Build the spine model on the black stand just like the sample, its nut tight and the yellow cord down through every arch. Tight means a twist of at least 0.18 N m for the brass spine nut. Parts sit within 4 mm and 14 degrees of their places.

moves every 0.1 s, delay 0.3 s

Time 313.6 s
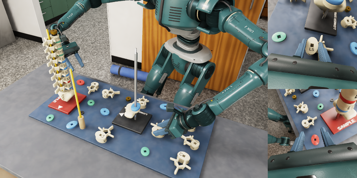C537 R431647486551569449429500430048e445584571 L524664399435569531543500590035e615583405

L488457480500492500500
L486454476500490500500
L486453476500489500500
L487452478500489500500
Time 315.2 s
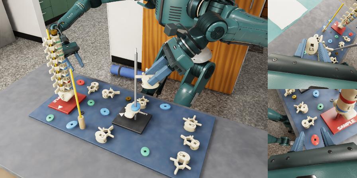C537 R431648486551569449429500430048e445584571 L512584384429569490486500599035e620568407

L500467534500482500500
L500476535500481501500e481475499
L499485535501481501500e479473500
L497494535501481500500e473475499
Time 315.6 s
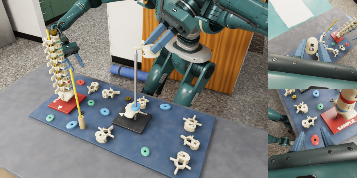C537 R431647486551569449429500430048e445584571 L513568394433570475465501594035e616563406

L496501534501481500500e468475500
L494507532500481500500e465474502
L494512530500481500500
L492517528500481500500
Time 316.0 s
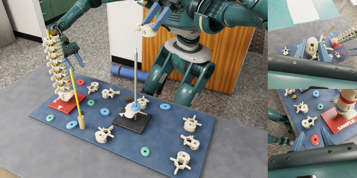C537 R431647486551569449429500430048e445584571 L512561411444569455437500578035e603550406

L491521526501482500500
L492520522501485500500e463479513
L494517517500488500500e473479514
L497510509500493501500e485488509
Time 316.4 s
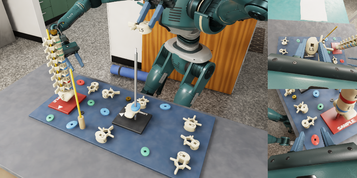C537 R431647486551569449429500430048e445584571 L509566424459569440418501557035e584540409

Le496497503
L500500499501500500500
L500499500
hold
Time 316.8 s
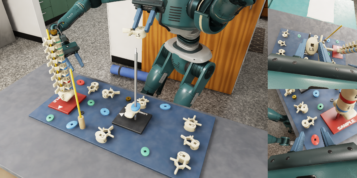C537 R431647486551569449429500430048e445584571 L507572430468569435410500544035e577534413

hold
hold
L496501487
L492502474500501500500
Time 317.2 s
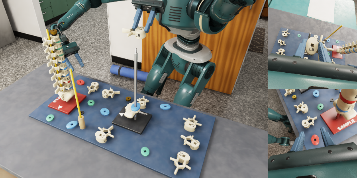C537 R431647486551569449429500430048e445584571 L507572430468569435410500544035e577534413

L491503468
L492504470
L495505481
L498507492499501500500
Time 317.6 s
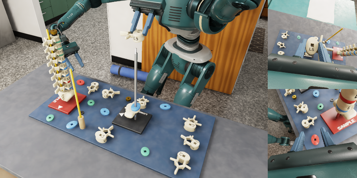C537 R431647485551569449429500430048e445584571 L504573421468570436411500545035e580538410

L499510498
L500514500
L500521501
L500527501e498508496
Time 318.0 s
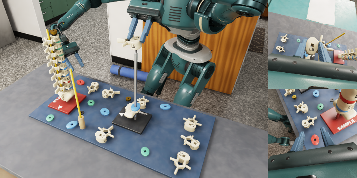C537 R431647486551569449429500430048e445584571 L503576415467569436411500546035e582540408

L500536500e496511496
L500545500501500500500e494516494
L500550501e491519494
L500552501e489521494
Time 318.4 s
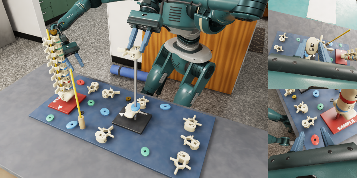C537 R431647486551569449429500430048e445584571 L502588415467569435411500546035e580545407

L500552501e489523494
L500551501e487523496
L500552501e486525497
L500551501e486524498
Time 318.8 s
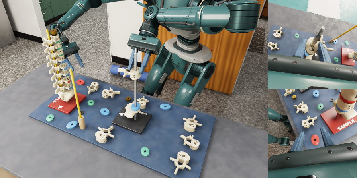C537 R431647486551569449429500430048e445584571 L502611415468569436411500545035e575554404

L500548501e487523499
L500543501e488521500
L500531502
L500519502
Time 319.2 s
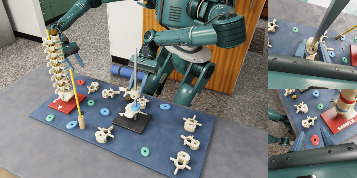C537 R431647486551569449429500430048e445584571 L502633415468569435411500545035e569565403

L500509502
hold
hold
R500514500 L501501501501501500510
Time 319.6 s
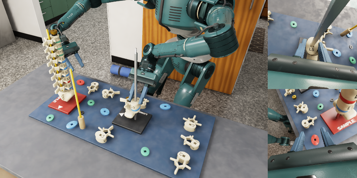C537 R431647485551569449429500430048e445584571 L502642415468569435411500545035e566570404

R500526500 L501500503501501500508
R500530500 L505489510
R500525499 L510477519
R500515500 L516474518500503500500
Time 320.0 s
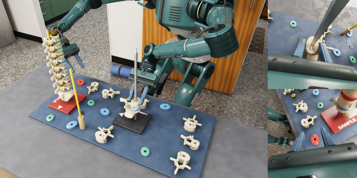C537 R431653486551569449429500430048e446587569 L502643416467569436411500546045e567570403

L519478510500507499500
L520489492500513500500e546490493
L518501477500517500500e569501492
L516507470501519500500e583515498
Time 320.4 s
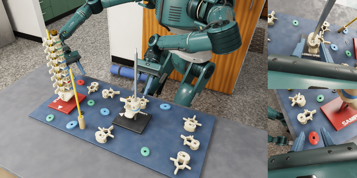C537 R431660486551569449429500429048e446592567 L509633422464569438414500550043e571566403

L513509469500519500500e580522506
L509510468500519500500e568521513
L506512467500520500500e555515515
L502513467500520500500e538510514
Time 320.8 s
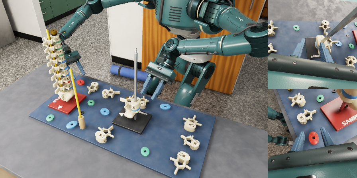C537 R431660485551569449429500430048e446592567 L515634412450570449428500569043e595568401

L500513468500520500500
L496513470500520500500
R500500500500499500500 L494512473500519500500
L492510478500517500500
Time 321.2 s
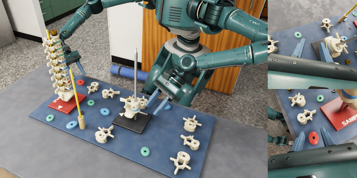C537 R431660486551569449429500430048e446592567 L517641397436570468454500589043e621575407

Re500500498 L491507482499514500500e489500495
L490507485499513500500e487502495
L489508487500513500500e485503495
L487506488500513500500e483507495
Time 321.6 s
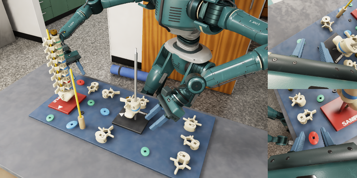C537 R431660485551569449430500429048e446592567 L513645386430570484478500598043e619575406

L485507489500514500500
L480507491500516500500
L474506493500518500500
L469505498500520500500
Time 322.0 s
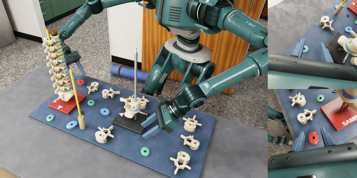C537 R431660486551569449430500429048e446592567 L508648381429570498498500600043e611578404

L465503503500520501500
L460499509500519501500
L457497514500519500500
L454494520499518500500
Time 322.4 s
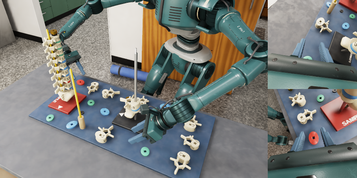C537 R431660485551569449430500429048e446592567 L497650379430570517523499597043e599583401

L455493524499516500500
L461492523500513500500
L470493519500510500500
L483496511
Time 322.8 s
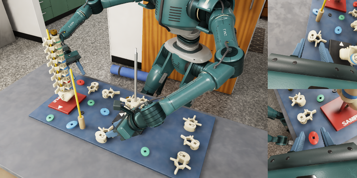C537 R431660486551569449430500429048e446592567 L475647388438569537551500586043e572588403

hold
L500500499500500500500
hold
hold
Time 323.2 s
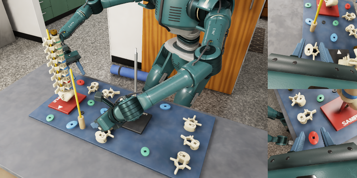C537 R431660486551569449430500429048e446592567 L467645393442569543559500581043e562589407

R501509502500501500500
R501518503
R500521503500501500500
R500518500
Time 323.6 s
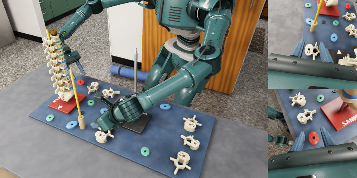C537 R431661486551569449429500429048e447592567 L467645393442569543559500581043e561589407

R500514500
R501510500
R500505500
hold
